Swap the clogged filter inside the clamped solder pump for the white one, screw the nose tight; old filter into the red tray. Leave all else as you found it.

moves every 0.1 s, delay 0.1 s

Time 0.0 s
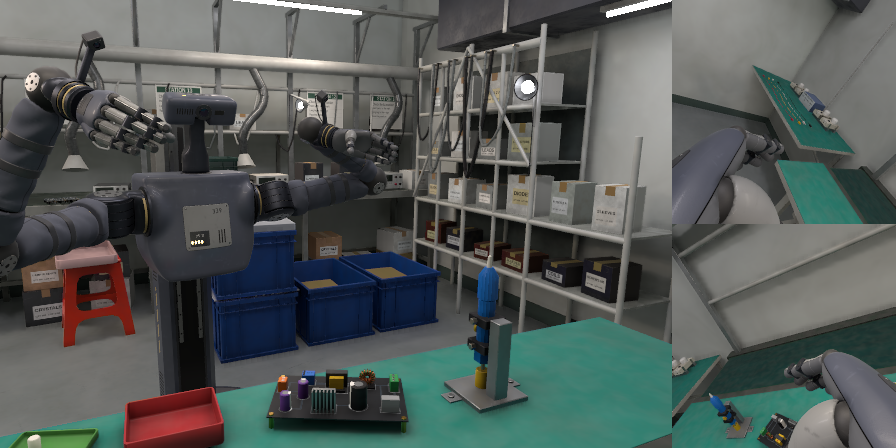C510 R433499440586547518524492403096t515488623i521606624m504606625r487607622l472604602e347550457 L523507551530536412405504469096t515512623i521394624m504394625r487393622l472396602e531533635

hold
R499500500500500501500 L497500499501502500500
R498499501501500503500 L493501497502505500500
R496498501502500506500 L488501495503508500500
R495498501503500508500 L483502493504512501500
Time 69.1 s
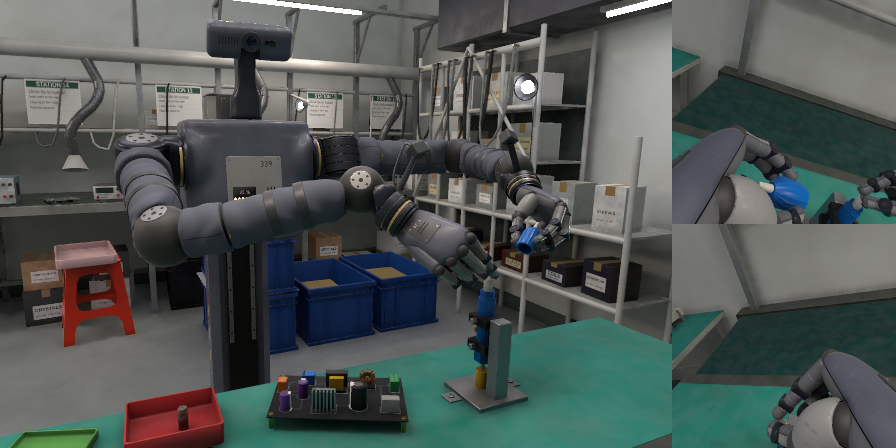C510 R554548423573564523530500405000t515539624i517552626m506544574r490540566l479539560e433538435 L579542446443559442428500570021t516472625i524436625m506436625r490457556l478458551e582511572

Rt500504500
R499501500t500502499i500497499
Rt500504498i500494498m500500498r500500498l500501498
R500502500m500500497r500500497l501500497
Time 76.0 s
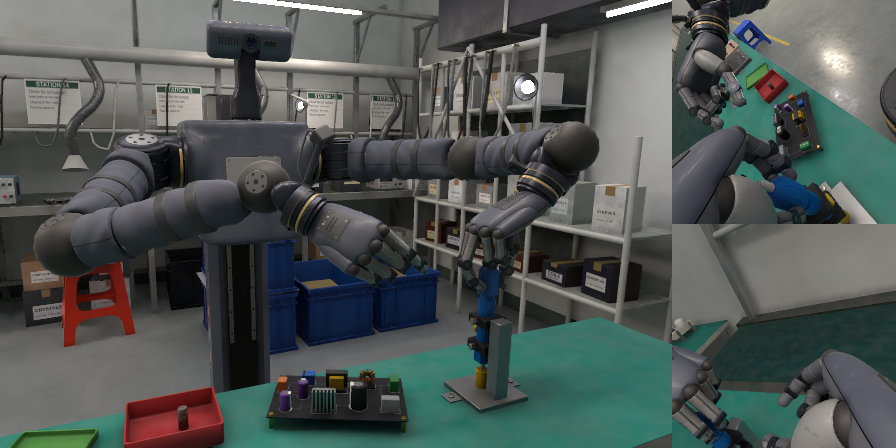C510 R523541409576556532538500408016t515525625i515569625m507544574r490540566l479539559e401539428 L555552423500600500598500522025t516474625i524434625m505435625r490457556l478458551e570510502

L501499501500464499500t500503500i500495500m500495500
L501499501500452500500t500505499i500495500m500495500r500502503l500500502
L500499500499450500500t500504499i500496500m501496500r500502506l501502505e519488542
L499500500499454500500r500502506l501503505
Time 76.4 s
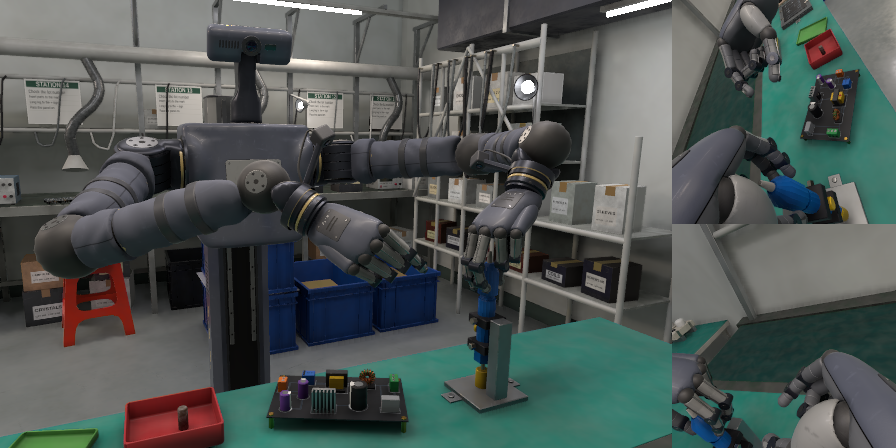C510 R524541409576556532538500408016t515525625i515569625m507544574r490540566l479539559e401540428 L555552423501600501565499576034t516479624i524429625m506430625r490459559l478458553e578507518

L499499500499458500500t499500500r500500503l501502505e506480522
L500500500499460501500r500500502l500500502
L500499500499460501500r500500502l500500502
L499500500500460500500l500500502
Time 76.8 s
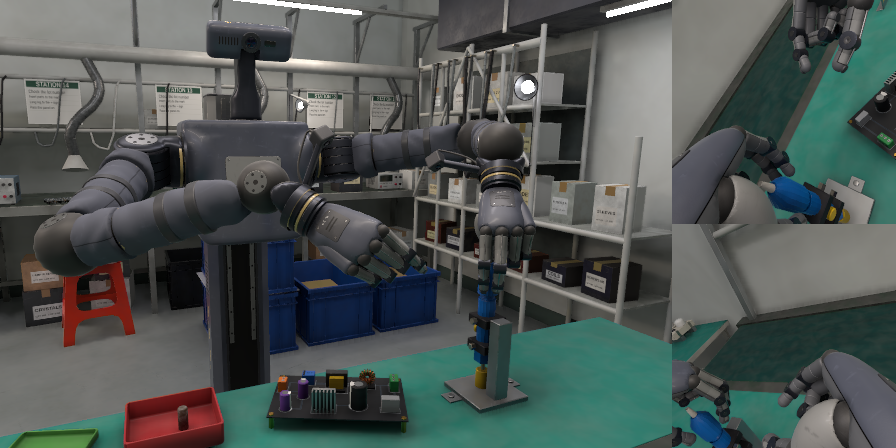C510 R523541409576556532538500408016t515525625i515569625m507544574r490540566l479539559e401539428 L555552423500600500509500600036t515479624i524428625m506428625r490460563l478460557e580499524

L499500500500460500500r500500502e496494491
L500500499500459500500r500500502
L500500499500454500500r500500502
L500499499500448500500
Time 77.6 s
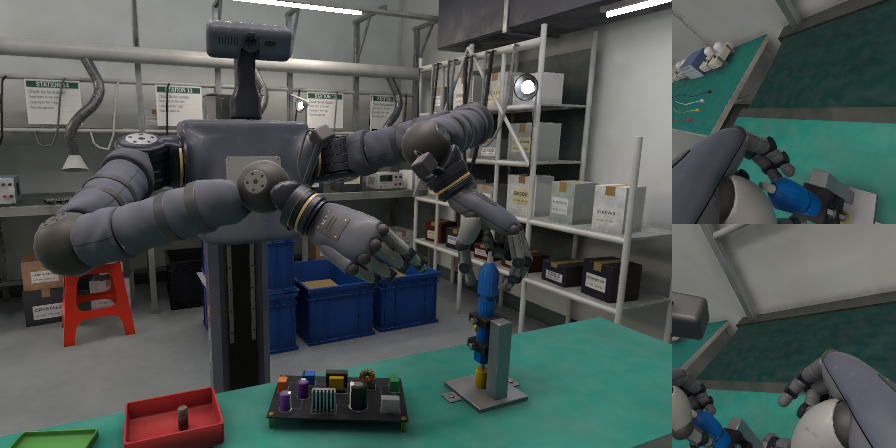C510 R523541409576556532538500408016t515525625i515569625m507544574r490540566l479539559e401539428 L555552423500600499402500519032t515477624i524430625m506430625r490460566l478460559e566493501

L499500500501454500500t500496500i500504500m500504500e471500467
L499500500501467500500t500501500i500504500m500504500
L500499501500490500500i500504500m500504500
L500500501500514500500i500504500m500504500
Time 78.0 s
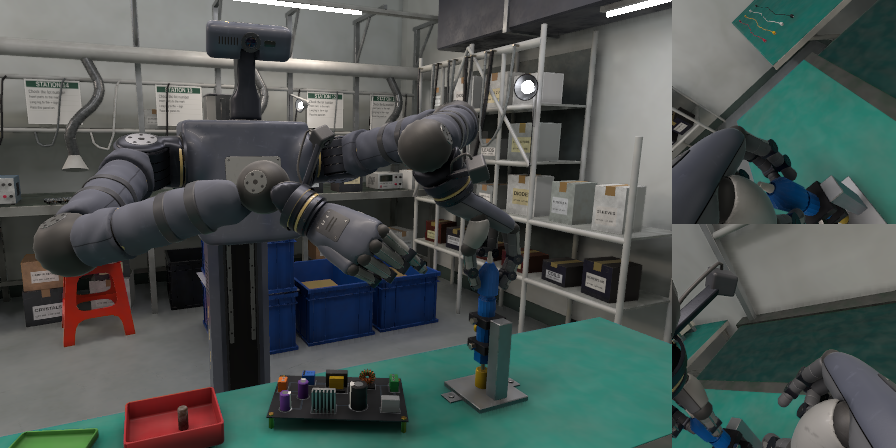C510 R523541409577556532538500408016t515525625i515569625m507544574r490540566l479539559e401539428 L555552423501600500404500472026t515475624i524434625m506434625r490460566l478460559e558494491

L500500501500534500500t501499500i499500500m500501500e518492522
L500500500500548501500t501492499i499503499m500502499r500500499l501500499
L499500500500554501500t501485497i499505498m500504498r500500497l501500497
L499500500500554500500t501485496i499507498m500506498e528502541
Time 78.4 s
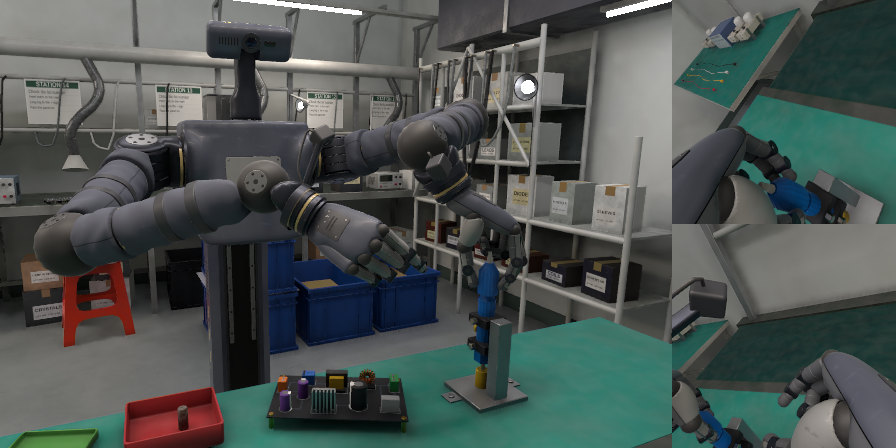C510 R523541409576556532538500408016t515525625i515569625m507544574r490540566l479539559e401539428 L555552423500600500407500536022t515473624i523436625m506436625r490460565l479460558e568492504

L500500500500554500500t501485496i499507498m500507497r500500497
L500500500500554500500r500500497l501500498e522509539
L500500500499551500500l501499498
L500500500499545500500r500500497l500500498
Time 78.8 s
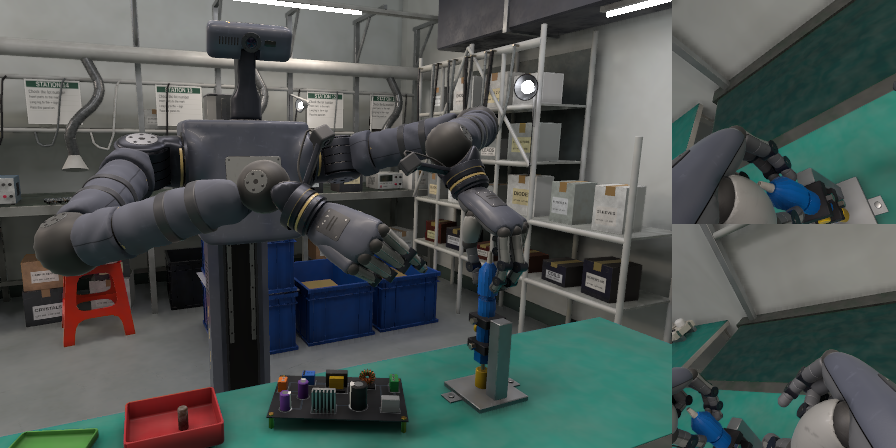C510 R523541409576556532538500408016t515525625i515569625m507544574r490540566l479539559e401539428 L555552423500600500462500593021t515472624i523436625m507436624r490460561l479460555e578495520

L500500500500542501500r500500497l500500498
L500500500500541501500
L500500500500540500500r500499497l500499498
L500500500500540499500e500520492
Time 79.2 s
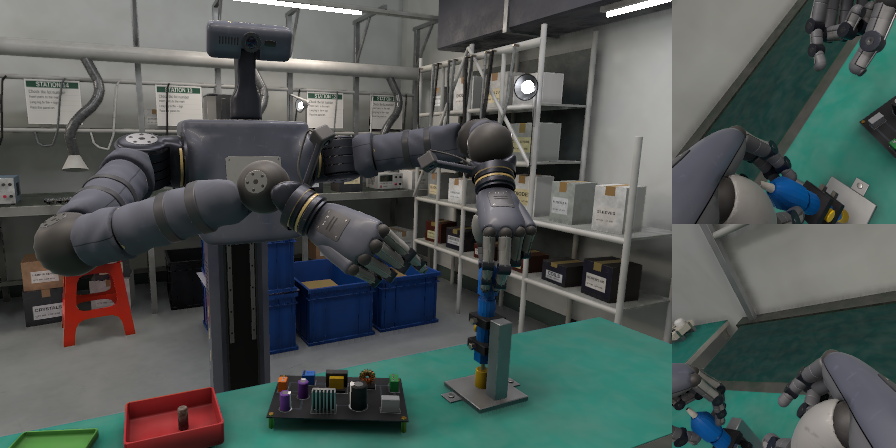C510 R523541409576556532538500408016t515525625i515569625m507544574r490540566l479539559e401539428 L555552423500600500523500597021t515472624i523436625m507436624r490460558l479460553e580502524

L499499500500542499500e497530483
L500499500500544500500r500499499l500499499e493534474
L500500500500548500500
L500500500500551500500t501489497i499506498m499505498
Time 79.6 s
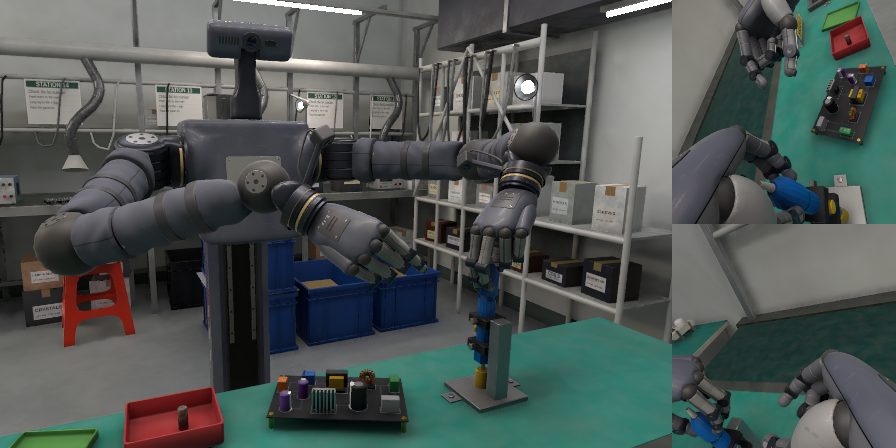C510 R523541409576556532538500408016t515525625i515569625m507544574r490540566l479539559e401539428 L555552423500600500579500562021t515472624i523435625m507436624r490459557l478458551e577514513

L500500500499544500500t500496499i500502499m500502499
L500500500499532500500t500501500i500499500m500499500r500501500l500501501
L500499501500508499500t500502500i500498500m501498500
L500499500501484499500t500503500i500497500m500497500
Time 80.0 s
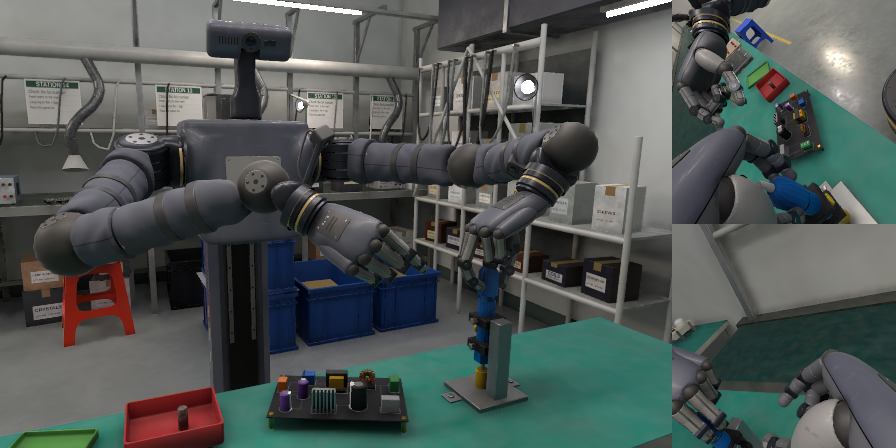C510 R523541409576556532538500408016t515525625i515569625m507544574r490540566l479539559e401539428 L555552423500600500597500522025t515474624i524434625m506435625r490459557l478459552e570514502

L501500501500464499500t500503500i500496500m500496500e522498534
L501500501500452500500t500503500i500496500m500496500
L500499501500450500500i500497500m500496500r500501502l501500502
L499500500499453500500i500498500r500499504l501502503
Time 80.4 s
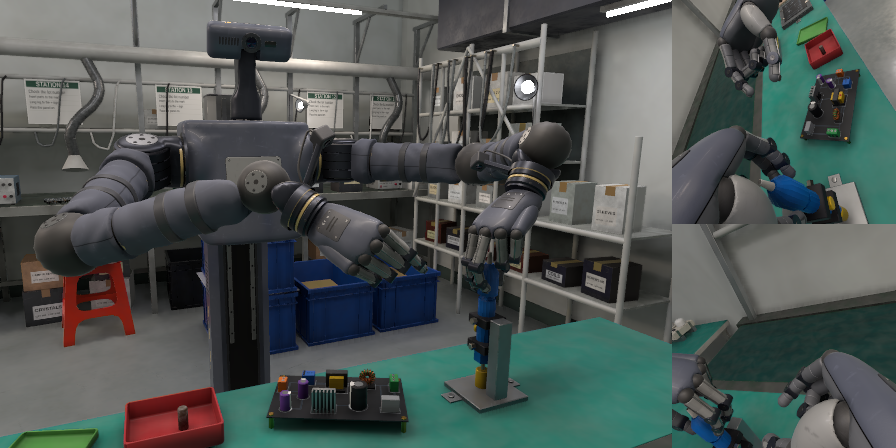C510 R523541409576556532538500408016t515525625i515569625m507544574r490540566l479539559e401539428 L556552423501600501565499576032t515477624i524430625m507430624r490460557l478459553e578513517

L499500500499456500500r500500504l501501505
L499499500499457501500i500499501m500499501r500500503e505486516
L499499500500457501500l500500503
L500500500500456500500i500499500r500500502
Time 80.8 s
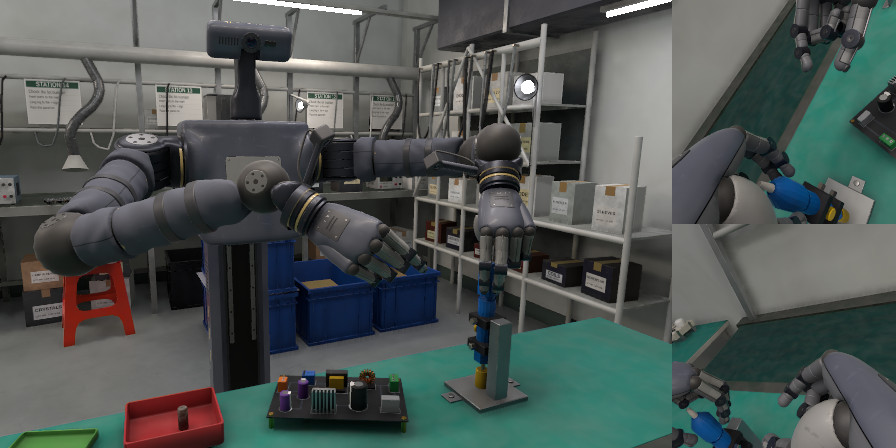C510 R523541409576556532538500408016t515525625i515569625m507544574r490540566l479539559e401539428 L555552423500600500505500600035t515478624i524428626m507428625r491460562l479461557e581508524

L500500499500454500500l500500502
L500500499500451500500r500500502
L500500500500447500500r500500502
L500500500500445500500
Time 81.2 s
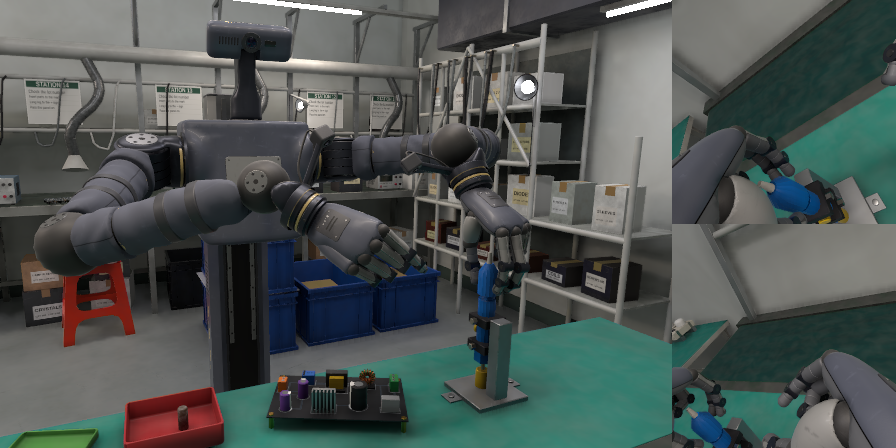C510 R523541409576556532538500408016t515525625i515569625m507544574r490540566l479539559e401539428 L555552423499600500436500577035t515478624i524428625m507428625r491460564l478461559e577505515

L500500500501445500500r500500502
L500500500501444500500t500496500i500504500m500505500e472497456
L499501500501444500500e468486459
L498500500502451500500i500504500m500505500e467478465
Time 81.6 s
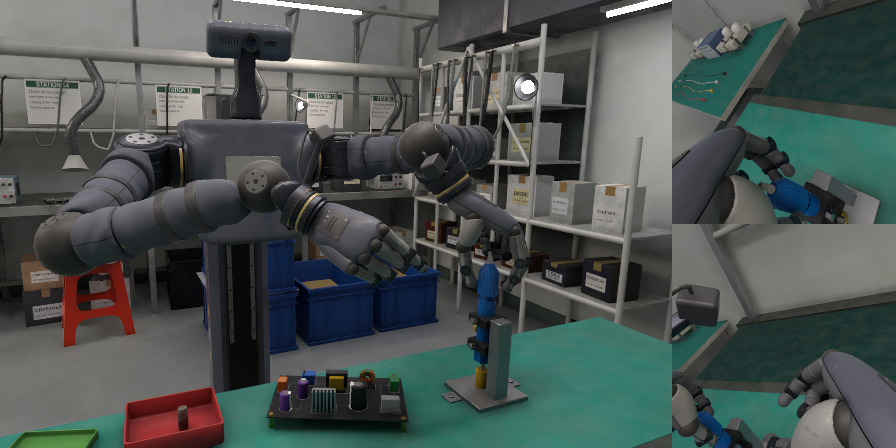C510 R523541409576556532538500408016t515525625i515569625m507544574r490540566l479539559e401539428 L555552423499600499400500504029t515475624i524431625m507432626r491460566l479461559e566502497

L499499500501462500500t500497500i500504500m500506500e472480474
L500499501500481500500t500497500i500504500e484482488
L500499501500504500500t500497500i500504500m500501499e497482502
L500499501501522500500t500501500i500504500e507483513
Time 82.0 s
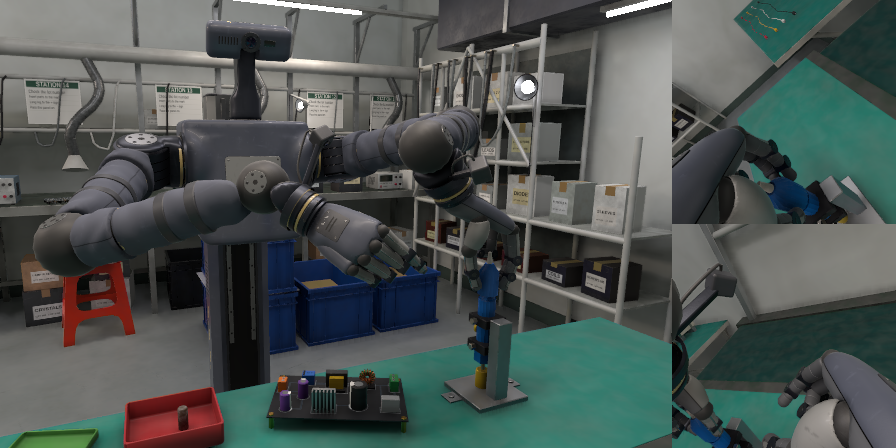C510 R523541409576556532538500408016t515525625i515569625m507544574r490540566l479539559e401539428 L555552423500600500402500480024t515474624i524435625m507434626r491460566l479461559e558494492

L500500501501535500500i500505500
L500500500500541500500t500494499i500502499m499505499
L499500500500543500500t500486497i499504498m499508498r499500497l500500498
L499500501500544500500t501481495i498507497m499510497l501500497
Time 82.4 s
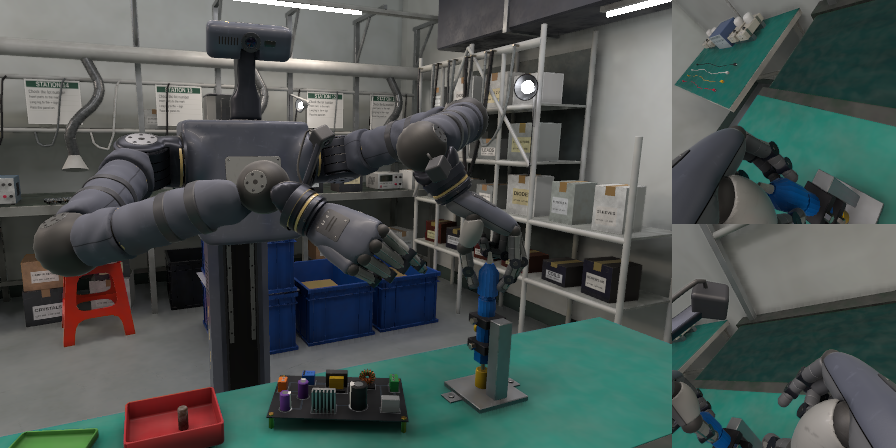C510 R523541409576556532538500408016t515525625i515569625m507544574r490540566l479539559e401539428 L555552423500600500405500533022t516473624i524436625m506436625r490460565l479461559e567491503

L500499501500543501500t501483495r500500497
L500499500499538501500i499509498r500500497l501499498
L500499500499529500500l501500498e513505523
L500499500499518500500t499487496i499507498m500508497r500500497l500500498
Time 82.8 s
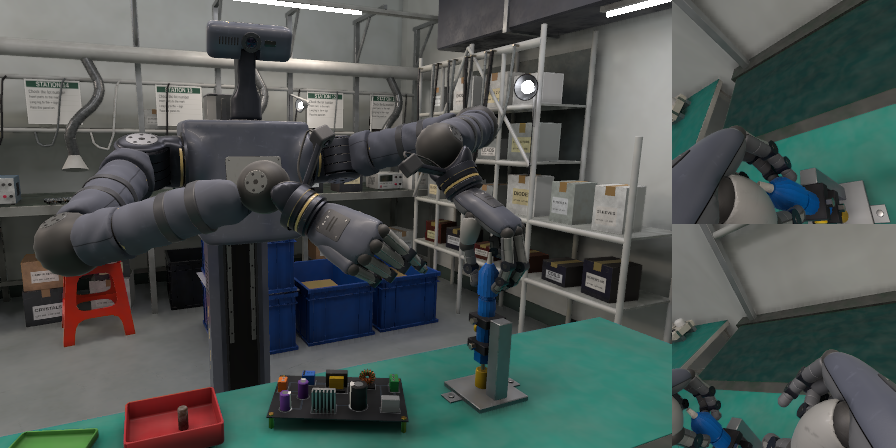C510 R523541409576556532538500408016t515525625i515569625m507544574r490540566l479539559e401539428 L555552423500600500438500578021t516472624i524436625m506436625r490460561l479460556e575494515

L500499500500508500500t499489497i499506498m501507498r500500497l500500498
Lm501506498l500500498
Lr500499497l500499498
Li499505499l500499498
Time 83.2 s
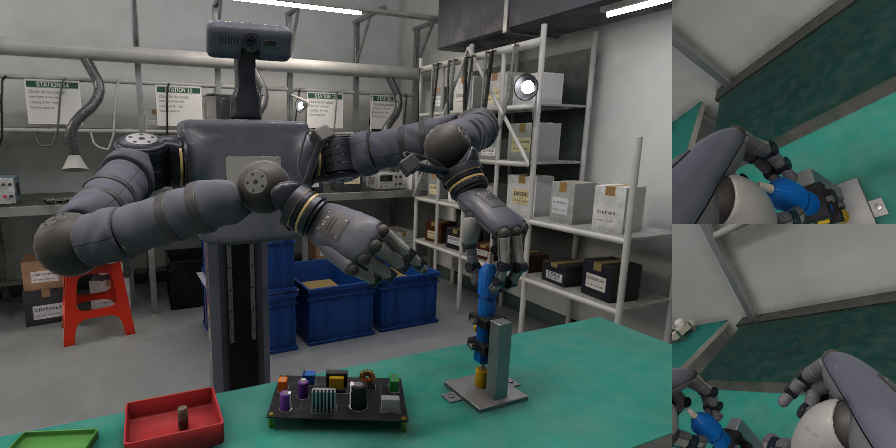C510 R523541409576556532538500408016t515525625i515569625m507544574r490540566l479539559e401539428 L555552423500600500444500583021t516473624i524437625m507436625r490460558l479460553e576495517

hold
hold
Lr500498499l500499499
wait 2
L500499501500511500500
L500499501500523500500
